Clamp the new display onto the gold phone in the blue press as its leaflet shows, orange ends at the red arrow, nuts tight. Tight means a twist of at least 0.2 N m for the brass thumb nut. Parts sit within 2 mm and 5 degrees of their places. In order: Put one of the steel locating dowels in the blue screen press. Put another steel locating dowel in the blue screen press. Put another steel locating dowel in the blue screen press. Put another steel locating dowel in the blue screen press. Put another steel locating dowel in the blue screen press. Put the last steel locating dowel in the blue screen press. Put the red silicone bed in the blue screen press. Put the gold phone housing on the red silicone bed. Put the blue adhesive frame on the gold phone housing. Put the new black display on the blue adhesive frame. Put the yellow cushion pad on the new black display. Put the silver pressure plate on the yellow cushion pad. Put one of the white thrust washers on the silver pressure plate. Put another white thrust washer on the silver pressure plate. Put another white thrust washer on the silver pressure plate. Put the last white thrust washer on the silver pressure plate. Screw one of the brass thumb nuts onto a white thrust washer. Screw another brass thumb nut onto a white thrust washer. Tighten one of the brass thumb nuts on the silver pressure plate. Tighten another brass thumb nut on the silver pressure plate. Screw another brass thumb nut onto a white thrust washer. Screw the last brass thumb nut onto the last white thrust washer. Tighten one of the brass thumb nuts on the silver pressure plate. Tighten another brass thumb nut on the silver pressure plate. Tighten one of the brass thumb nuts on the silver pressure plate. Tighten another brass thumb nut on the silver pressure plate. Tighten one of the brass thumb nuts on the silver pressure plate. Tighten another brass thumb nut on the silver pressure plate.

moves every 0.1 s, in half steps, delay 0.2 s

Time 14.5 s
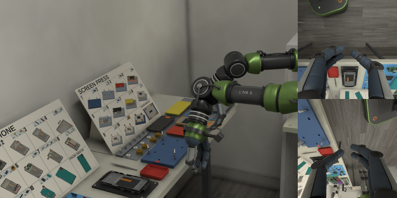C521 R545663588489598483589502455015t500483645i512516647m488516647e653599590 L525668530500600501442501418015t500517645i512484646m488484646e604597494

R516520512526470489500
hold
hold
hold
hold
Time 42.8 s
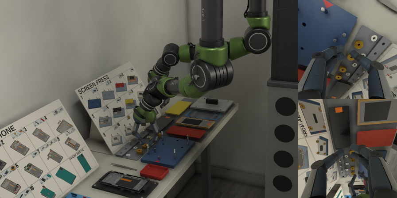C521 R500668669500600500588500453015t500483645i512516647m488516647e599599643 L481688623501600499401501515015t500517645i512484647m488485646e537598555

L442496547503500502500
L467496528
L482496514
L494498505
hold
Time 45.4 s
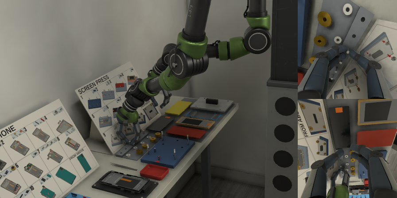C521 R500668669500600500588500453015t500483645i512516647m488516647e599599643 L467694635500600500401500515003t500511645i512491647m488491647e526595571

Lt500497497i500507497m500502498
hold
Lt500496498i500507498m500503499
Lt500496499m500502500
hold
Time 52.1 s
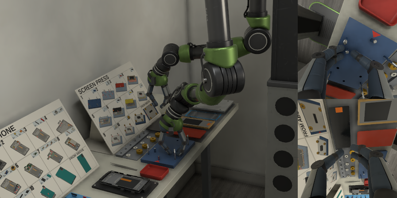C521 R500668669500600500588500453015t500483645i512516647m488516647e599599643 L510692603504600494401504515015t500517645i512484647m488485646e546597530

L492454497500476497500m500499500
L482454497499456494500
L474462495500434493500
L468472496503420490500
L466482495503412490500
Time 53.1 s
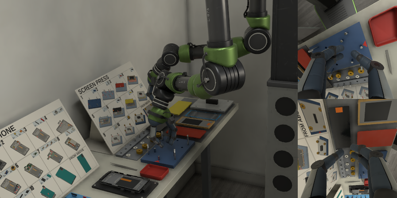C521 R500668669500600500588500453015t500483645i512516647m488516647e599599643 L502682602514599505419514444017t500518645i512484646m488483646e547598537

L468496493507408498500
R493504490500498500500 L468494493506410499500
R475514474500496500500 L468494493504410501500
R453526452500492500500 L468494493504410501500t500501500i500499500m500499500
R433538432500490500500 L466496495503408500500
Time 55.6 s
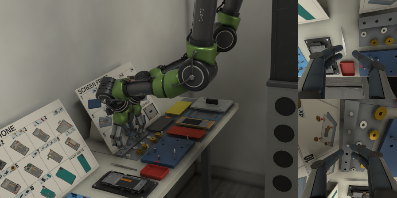C521 R470688640500600500595500468015t500483645i512516647m488516647e564594641 L463678598496600494557507582023t500521646i512480647m488480647e531598552

L485496496507456498500
L491498498504474501500
L497498500502488501500
L500498500502494501500
hold
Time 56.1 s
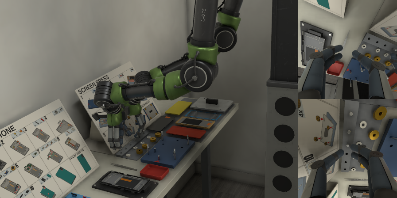C521 R470688640500600500595500468015t500483645i512516647m488516647e564594641 L458677597501600499522500597023t500521646i512480647m488480647e532598551

hold
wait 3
R503500502 L504498501
hold
hold
R502498501
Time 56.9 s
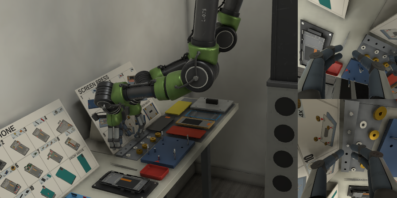C521 R470688640500600500595500468015t500483645i512516647m488516647e564594641 L458677597500600500520500598023t500521646i512480647m488480647e533598551

L502500501
hold
R503500500
R503510500
R503522500
R502526501
R502524501
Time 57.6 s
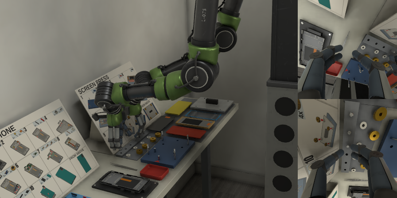C521 R470688641500600500595500468015t500483645i512516647m488516647e564594641 L458678598500600500520500598023t500521646i512480647m488480647e533598551

R503516500
R501510498
R501506498
hold
L503498500
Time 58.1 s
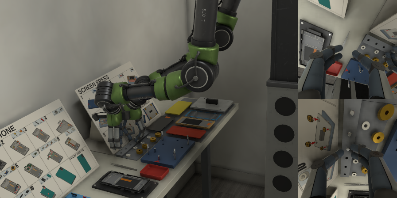C521 R470693640500600500595500468015t500483645i512516647m488516647e560592641 L458678598500600500520500598023t500521646i512480647m488480647e533598551

R502500501
Rt500503500i500496500m500496500
Rt500505500i500495500m500495500
Ri500495500m500495500
Rt500505500i500494500m500494500
Rt500505500i500494500m500494500
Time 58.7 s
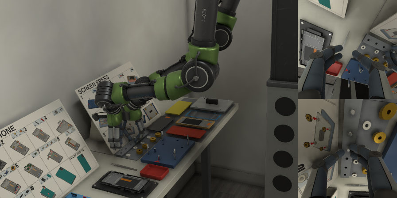C521 R470694641500600500595500468009t500486645i512512647m488512647e560592641 L458678598500600500520500598023t500521646i512480647m488480647e533598551

Rt500505500i500500499m500494499
Rt500501500i500497499m500498500
Rt500502499i500494498m500498499
Rt500502498i500493498
Ri500495498
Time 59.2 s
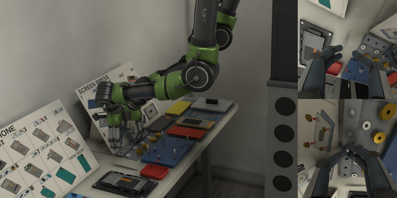C521 R470694641500600500595500468000t500491646i512510647m488506647e560592641 L458678598500600500520500598023t500521646i512480647m488480647e533598551

Rt500502499
hold
hold
R501484498
R505472496
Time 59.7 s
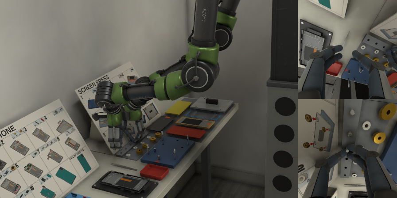C521 R470694641500600500595500468000t500491645i512509647m488505646e560592641 L458677598500600500520500598023t500521646i512480647m488480647e533598551

R524470488500508500500
R547478478500516500500
R576488465500526500500
R592492457500532500500
R603494450500536500500
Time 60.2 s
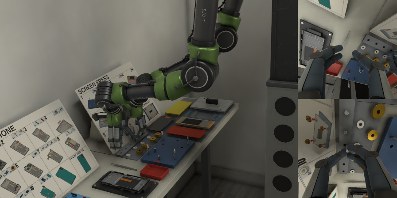C521 R473690639500600500593500464000t500491645i512509647m488505646e566594641 L458678598500600500520500598023t500521646i512480647m488480647e533598551

R601494448500536500500
R585496456500530500500t500503499
R561496468500522500500i500495498m500499499
R537498480t500504498i500494498
R521498488500508500500i500495498
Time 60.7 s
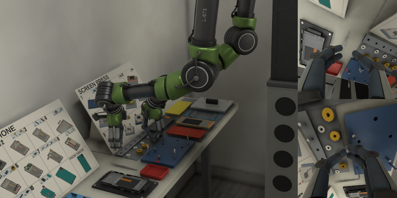C521 R493688628499600500582501443000t500491645i512509647m488505646e584598641 L459677598500600500520500598023t500521646i512480647m488480647e533598551

Rt500502500i500496499m500501501
R507500498500502497500t500501500
Ri500495498
R503498500
hold
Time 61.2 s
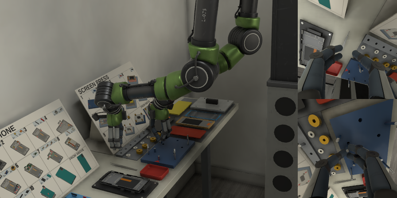C521 R498688626500600500578500437000t500491645i512509647m488505646e586598641 L458678598500600500520500598023t500521646i512480647m488480647e533598551

hold
R503500502
R506502505501500496500
R510502507502500494500
R508504506502500494500
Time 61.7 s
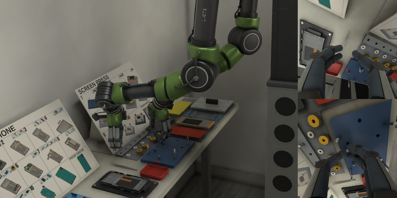C521 R498688626501600500578499437000t500491645i512509647m488505646e586598641 L458678598500600500520500598023t500521646i512480647m488480647e533598551

R506504505
R504504501501500498500
R503504500
hold
hold
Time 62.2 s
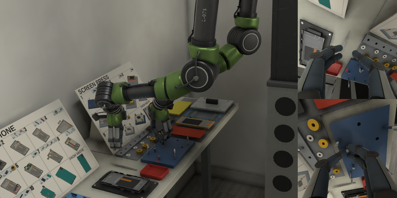C521 R499690627504600501578498437000t500491645i512509647m488505646e586598641 L458678598500600500520500598023t500521646i512480647m488480647e533598551

R502502501
hold
R503502500
R503502500
R503506500
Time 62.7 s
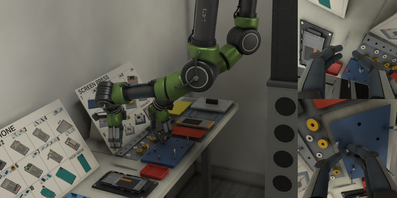C521 R499690627504600501578498437000t500491645i512509647m488505646e585598641 L458678598500600500520500598023t500521646i512480647m488480647e533598551

R503508500
R502510501
R500510500
R500508500
hold
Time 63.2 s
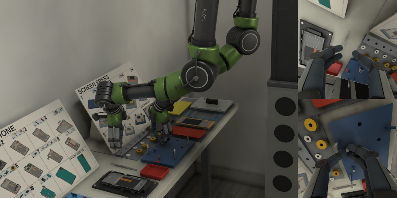C521 R499692627504600501578498437000t500491645i512509647m488505646e584598640 L458677598500600500520500598023t500521646i512480647m488480647e533598551

R503500500
R503500500
hold
hold
hold
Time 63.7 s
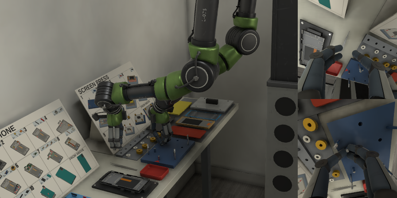C521 R499693627504600501578498437000t500491645i512509647m488505646e584598640 L458677598500600500520500598023t500521646i512480647m488480647e533598551

Ri500497499
Rt500501500i500499500
Rt500499500i500501500m500501500
Rt500498500i500502500m500502500
Rt500496500i500503500m500504500
Rt500495500i500504500m500505500
Rt500492500i500507499m500509500
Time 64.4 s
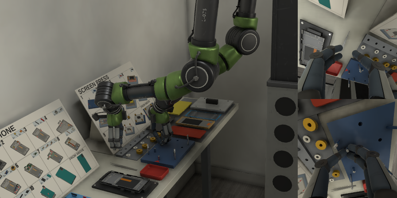C521 R499693627504600501578498437001t500490645i512510647m488506646e584598640 L458678598500600500520500598023t500521646i512480647m488480647e533598551

Rt500492500
Rt500493501i500503500
Rt500495501
R503498500i500499500
R503486500t500497501
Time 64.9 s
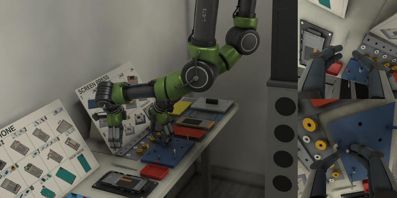C521 R499693627504600501578498437017t500482645i512517646m488515646e584598640 L458677598500600500520500598023t500521646i512480647m488480647e533598551

R500474503t500498501
R484466515t500502500
R463466532t500504500
R439474554499500502500
R419484572499500504500
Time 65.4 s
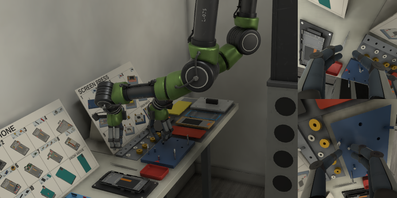C521 R498689628504600501578498437019t500480646i512516647m488516646e585598641 L458677598500600500520500598023t500521646i512480647m488480647e533598551

R412494581498500506500t500501500
R411498578
R429502564499500504500
R447506548
R468508529
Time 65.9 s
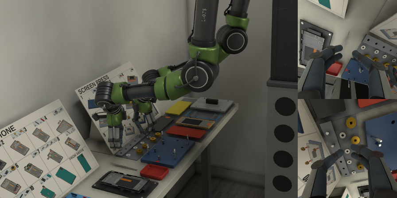C521 R480686643502600500578498437016t500483646i512516646m488516646e574596641 L458678598500600500520500598023t500521646i512480647m488480647e533598551

R484504515500500503500
R494502508
hold
hold
R502500501
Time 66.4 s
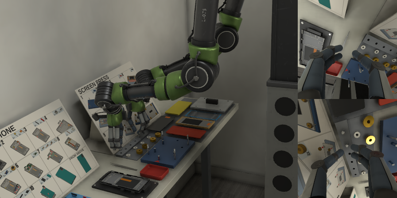C521 R474688649500600500578500437016t500483646i512516646m488516646e566594642 L458677598500600500520500598023t500521646i512480647m488480647e533598551

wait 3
R503512500
R503524500502500501500
R502528501
R502524501
R500516500
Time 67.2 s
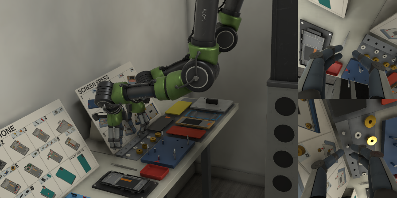C521 R474690649500600500578500437016t500483646i512516646m488516646e564594642 L458677598500600500520500598023t500521646i512480647m488480647e533598551

R502510501
R503506500
hold
hold
hold
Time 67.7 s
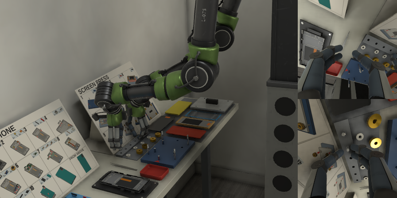C521 R474694649500600500578500437016t500483646i512516646m488516646e562593642 L458678598500600500520500598023t500521646i512480647m488480647e533598551

Rt500505500i500496500m500497501
Rt500506500i500495500m500496501
Rt500506500i500495500m500496500
Rt500506500i500495500m500494500
Rt500506500i500495500m500494500
Rt500505500i500495500m500495500
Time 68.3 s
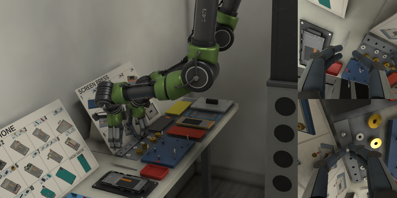C521 R474694649500600500578500437006t500489646i512511647m488512647e562593642 L458678598500600500520500598023t500521646i512480647m488480647e533598551

Rt500502499i500498499m500499499
Rt500504497i500495497m500498498
Rt500505497i500494497m500497498
Rt500505498
hold
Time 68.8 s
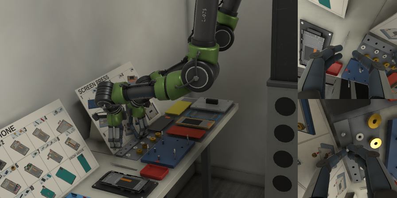C521 R474694649500600500578500437000t500493645i512510647m488506646e562593642 L458678598500600500520500598023t500521646i512480647m488480647e533598551

hold
R502484501
R503470500
R509452494500502500500
R521442486500506500500
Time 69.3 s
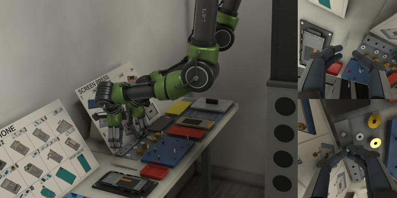C521 R474693649500600500578500438000t500493645i512510647m488505645e562593642 L458678598500600500520500598023t500521646i512480647m488480647e533598551

R544442468500516500500
R569450452500524500500
R588468436500530500500
R597486428500534500500
R601496426498536499500
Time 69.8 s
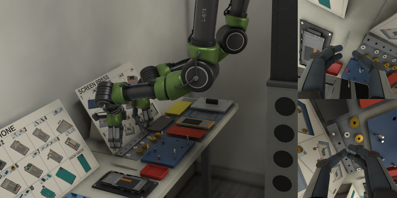C521 R484681642499600500570501428000t500493645i512510647m488505645e578597641 L458678598500600500520500598023t500521646i512480647m488480647e533598551

R600500427498536499500
R597502428498534499500
R593506430500534500500
R586516435500530500500
R578526443498526499500
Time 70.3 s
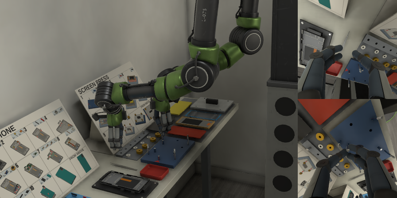C521 R502681627499600500551501414000t500493645i512510647m488505645e588599642 L458677598500600500520500598023t500521646i512480647m488480647e533598551

R556532459498520499500
R536534475
R517528488
R509520494
R504510498500502500500i500493497
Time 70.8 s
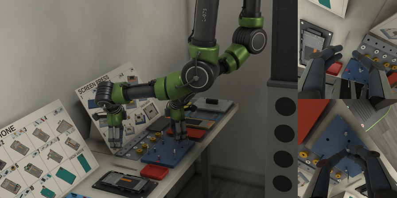C521 R515687617499600500537501407000t500493645i512510647m488505645e591599642 L458677598500600500520500598023t500521646i512480647m488480647e533598551

hold
hold
hold
R503498500498500499500
R504500501498500493500
R509502502497500490500
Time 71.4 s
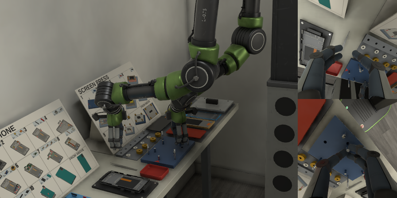C521 R516689617499600500536501407000t500493645i512510647m488505645e590599641 L458677598500600500520500598023t500521646i512480647m488480647e533598551

R509504502497500490500
R508504503
R506504502
R504504501
hold
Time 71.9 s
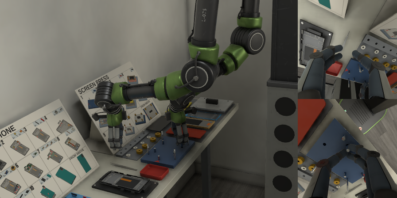C521 R517689617505600498536497407000t500493645i512510647m488505645e590599641 L458678598500600500520500598023t500521646i512480647m488480647e533598551

R502502501
R502502501
R502504501
hold
R503504500
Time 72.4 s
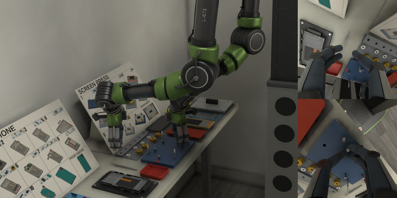C521 R517690617505600498536497407000t500493645i512510647m488505645e589599641 L458677598500600500520500598023t500521646i512480647m488480647e533598551

R503504500
R503508500
R501510498
R502512501
hold
